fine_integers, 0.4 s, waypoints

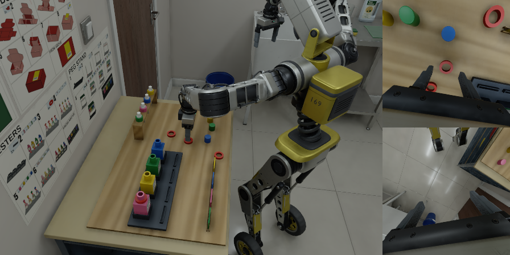R 389 -109 295, 0 0 -100, 0 100 0, 110. L 255 426 57, 0 0 -100, -74 67 0, 62. Base. Camera -541 986 899, 62 -45 -64, -57 -82 2
38864,-10941,29473,5,31414,2,11000,25492,42636,5728,-12778,28678,32,6187,0,0,0

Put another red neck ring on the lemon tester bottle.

38862,-10941,29471,4,31415,0,11000,25584,42773,2263,-12782,28675,27,6187,-7,0,0
